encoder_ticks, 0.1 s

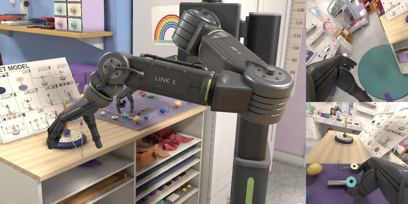R joints 16 60 -34 79 110 -55 -42, 444 -337 39, -25 36 -90, 82 57 1, 26, tips 13 12 104, 13 66 105, 5 37 62, -8 34 55, -18 33 50. L joints 115 134 -113 134 66 -62 14, 287 470 217, 0 0 -100, -99 -17 0, 81, tips 13 10 103, 18 -89 104, 3 -90 105, -11 -90 102, -24 -88 86. Torso joints 810. Base. Camera -57 1151 525, 23 -93 -27, -97 -25 2
2234,2732,1666,2943,3302,1418,1568,26,13,12,104,13,66,105,5,37,62,-8,34,55,-18,33,50,3353,3576,763,3575,2801,1341,2202,81,13,10,103,18,-89,104,3,-90,105,-11,-90,102,-24,-88,86,810,0,0,2048

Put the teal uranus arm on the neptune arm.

2226,2716,1657,2928,3300,1433,1551,19,13,17,104,13,61,105,5,37,62,-8,34,55,-18,33,50,3353,3576,764,3575,2801,1341,2202,81,13,10,103,18,-89,104,3,-90,105,-11,-90,102,-24,-88,86,809,0,0,2048
